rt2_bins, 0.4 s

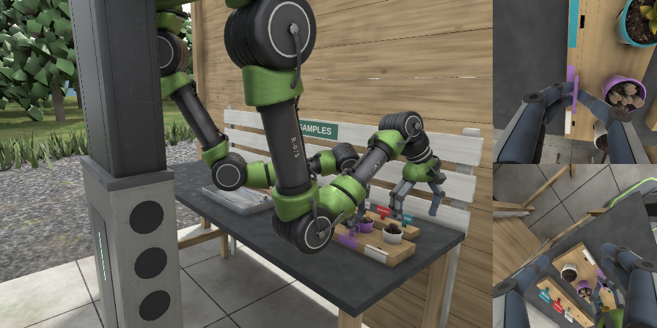R 525 -299 987, 0 1 -100, -88 48 0, 79, tips 0 -49 145, 12 48 146, -12 47 147. L 542 -104 873, -6 0 -100, 100 -2 -6, 0, tips 0 10 145, 12 -7 147, -12 -7 147. Base. Camera -288 -658 1320, 58 78 -25, 80 -60 -1

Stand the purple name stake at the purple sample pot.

0 128 128 128 128 128 128 95 128 128 128 128 128 128 128 128 128 128 129 126 128 128 128 255 128 128 128 128 128 128 128 128 128 128 128 128
